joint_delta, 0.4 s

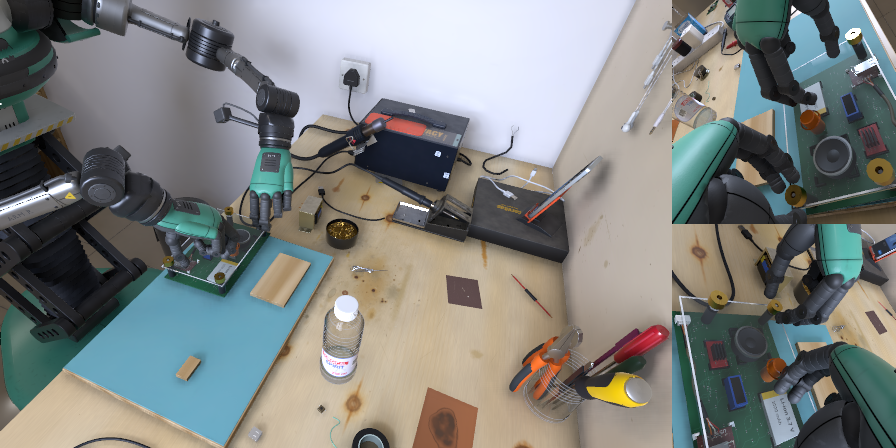R joints 49 25 -43 94 49 -70 -8, 548 -29 60, 1 0 -100, 63 78 0, 50, tips 15 14 124, 24 79 125, 6 80 125, -10 40 66, -21 39 59. L joints 71 37 -67 78 89 -59 -38, 587 105 63, 1 0 -100, -37 93 0, 21, tips 15 -29 124, 24 -65 125, 7 -64 125, -10 -41 65, -22 -39 59. Torso joints 219. Base. Camera 926 -399 558, -27 72 -64, 91 41 7

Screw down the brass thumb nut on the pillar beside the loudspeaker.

R496500497493499505496499t500500500i500499500m501500500r500500500l500500500 L488547466639232562993499t500500500i500500500m500500501r500500500l500500500 B500500500
